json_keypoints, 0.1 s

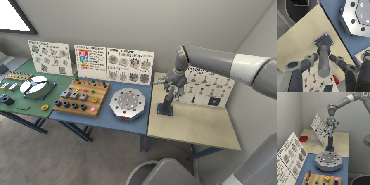R 448 378 1074, 0 0 -100, 3 100 0, 34, tips 0 -30 176, 30 124 157, 0 28 178, -30 125 157. Base. Head 46 52. Camera -7 211 1636, 43 44 -79, 72 -70 0
{"arm": {"points": [448.3, 378.6, 1194.2, 447.3, 351.3, 1074.3, 448.8, 405.1, 1074.1], "thumb": [0.0, -29.5, 175.9], "index": [30.3, 124.4, 157.3], "middle": [0.0, 27.6, 177.9], "ring": [-30.3, 125.1, 156.5]}, "base": [0.0, 0.0, 0.000], "head": [0.801, 0.908]}

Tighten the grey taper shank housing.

{"arm": {"points": [447.9, 379.3, 1194.1, 446.7, 351.7, 1074.3, 448.3, 405.8, 1074.0], "thumb": [0.0, -29.4, 175.8], "index": [30.3, 123.5, 157.4], "middle": [0.0, 27.8, 177.9], "ring": [-30.3, 125.0, 157.1]}}
